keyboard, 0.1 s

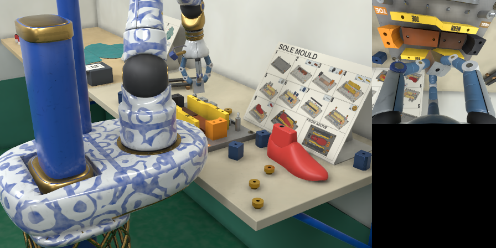R 32 496 1509, 7 99 9, -13 -8 99, 29, tips 0 -18 143, 22 10 145, -23 10 145. Base. Camera 1487, -1 40 92, 100 1 0

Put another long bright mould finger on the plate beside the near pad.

> a13 r3 s4 i1 e8 x15
